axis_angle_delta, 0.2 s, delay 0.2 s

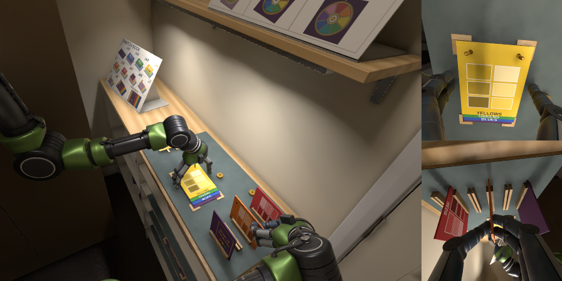R 593 -156 991, -4 67 -74, -100 -6 0, 0, tips 0 -7 145, 12 7 146, -12 7 147. L 542 142 915, 0 -2 -100, 100 5 0, 121, tips 0 69 145, 12 -69 146, -12 -69 147. Camera 263 -350 1527, 44 66 -61, 87 -48 11

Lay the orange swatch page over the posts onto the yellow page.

right position: 0.0 0.0 4.1; thumb: 0.0 2.1 -1.2; index: 0.0 -1.7 -0.9; middle: 0.0 -1.9 -0.9
left position: -0.2 -1.2 7.8; rotation: 0.06 -0.98 -0.17 7.5; gripper: 12.6; thumb: 0.0 0.3 0.0; index: 0.0 -0.2 0.1; middle: 0.0 -0.3 0.0
